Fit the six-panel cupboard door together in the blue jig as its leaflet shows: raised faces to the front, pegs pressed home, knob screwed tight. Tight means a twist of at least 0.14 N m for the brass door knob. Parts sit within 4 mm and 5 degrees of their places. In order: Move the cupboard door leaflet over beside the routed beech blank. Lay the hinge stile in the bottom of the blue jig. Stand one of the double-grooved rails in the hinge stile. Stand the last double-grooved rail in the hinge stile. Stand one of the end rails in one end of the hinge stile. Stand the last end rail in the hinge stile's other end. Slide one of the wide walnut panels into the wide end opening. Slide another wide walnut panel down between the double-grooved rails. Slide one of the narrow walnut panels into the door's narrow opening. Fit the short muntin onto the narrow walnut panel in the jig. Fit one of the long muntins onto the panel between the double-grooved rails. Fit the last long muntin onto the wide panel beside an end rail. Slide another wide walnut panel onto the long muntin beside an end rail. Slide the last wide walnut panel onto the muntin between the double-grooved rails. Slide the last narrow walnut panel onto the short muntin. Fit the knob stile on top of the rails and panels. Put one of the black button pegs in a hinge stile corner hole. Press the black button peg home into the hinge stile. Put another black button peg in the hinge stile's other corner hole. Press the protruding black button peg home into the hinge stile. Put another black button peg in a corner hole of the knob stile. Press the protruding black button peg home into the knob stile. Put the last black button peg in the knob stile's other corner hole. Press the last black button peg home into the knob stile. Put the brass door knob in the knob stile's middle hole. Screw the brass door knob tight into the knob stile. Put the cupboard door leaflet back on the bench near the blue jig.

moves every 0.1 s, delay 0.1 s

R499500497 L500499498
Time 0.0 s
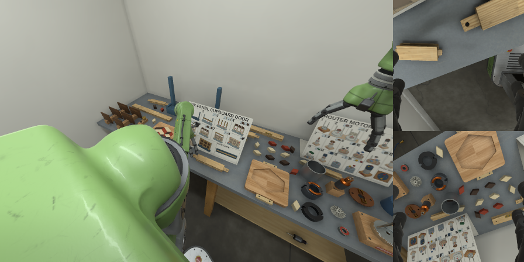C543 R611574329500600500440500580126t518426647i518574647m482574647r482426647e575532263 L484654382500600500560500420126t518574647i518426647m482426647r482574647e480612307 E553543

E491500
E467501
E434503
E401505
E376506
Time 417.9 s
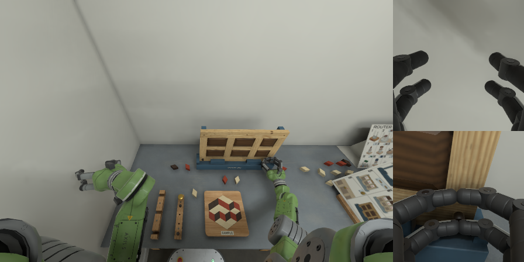C545 R612683370503503600598479498000t518492630i518505630m482506629r482493629e569632265 L407615311417540539445455429066t519541646i518459647m482459646r482541646e445633225 E500545

R492499483497485495500t500490501i500513501m500512501r500487501
R485496482496478492500t500493500r500491500
R477497480494473490500r500496500
R471498479493471489500
R468498479493470489500
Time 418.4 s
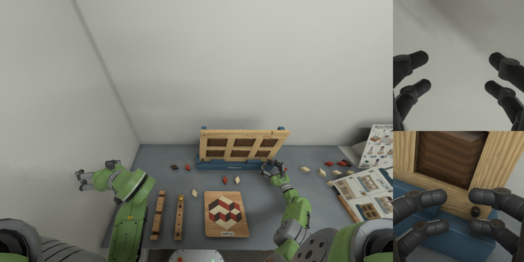C545 R605683362475510596591469527021t518482631i518518631m482519631r482481630e573630262 L407615311417540539445455430066t519541646i518459647m482459646r482541646e445633224 E500545

R464499479493470489500m500499499
R461500479492470489500t500501500i500499499r500501500
R458501479492470489500m500499500
R456500479493470489500
R454501479493470489500
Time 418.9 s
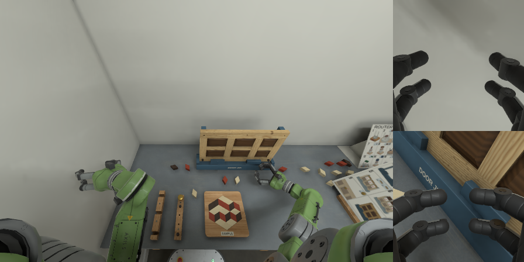C545 R585683350435530570558461571020t518482630i518518630m482518630r482482630e575625264 L407615311417540539445455430066t519541646i518459647m482459646r482541646e445633224 E500545

R452502480493470488500
R451503481493471488500
R450503481494471488500
R450503481494472488500
R450504481495473488500
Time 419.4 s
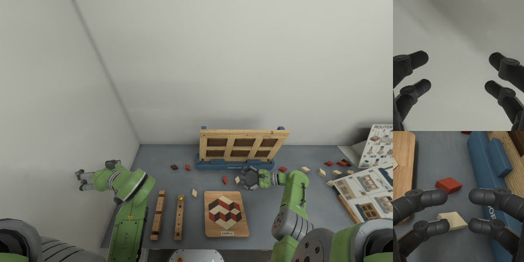C545 R560685339419553526506464593020t518482630i518518630m482518631r482482630e568621267 L407615311417540539445455430066t519541646i518459647m482459646r482541646e445633224 E500545

R449504481495474488500
R449504482495475488500
R449503482496476488500
R449504482497477487500
R448504481498479487500
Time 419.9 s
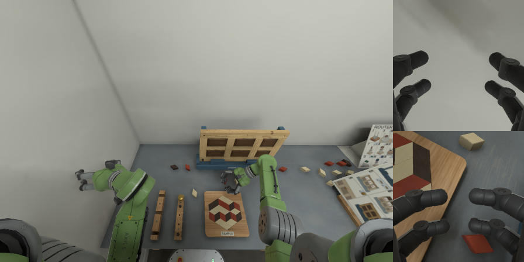C545 R534688329431571485456476587020t518482630i518518630m482518631r482482630e556618269 L407615311417540539445455430066t519541646i518459647m482459646r482541646e445633224 E500545

R448503482499480488500
R449502481500481488500
R449501481502482487500
R449500480503484487500
R449499479505486487500
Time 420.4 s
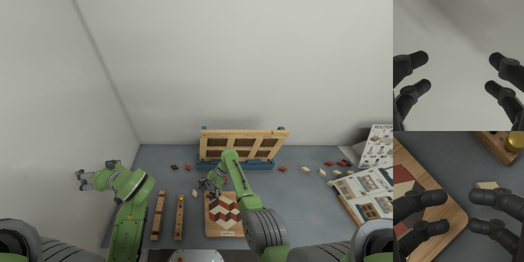C545 R508691318460584464424492565020t518482630i518518630m482518631r482482630e544617268 L407616311417540539445455430066t519541646i518459647m482459646r482541646e445633224 E500545

R450498478508488487500
R451497477511490488500
R453496476516494488500
R458495477521498489500
R471497482521501492500
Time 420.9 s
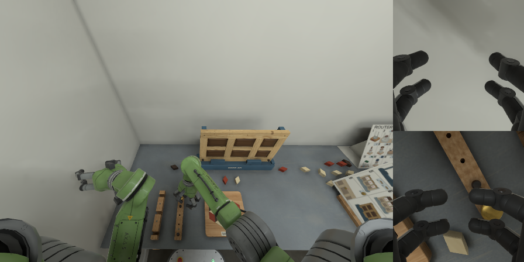C545 R483690307490596475412504548020t518482630i518518630m482518631r482482630e534616262 L407616311417540539445455430066t519541646i518459647m482459646r482541646e446633224 E500545

R484499488519503495500
R495500494511503498500
hold
R501500501
hold
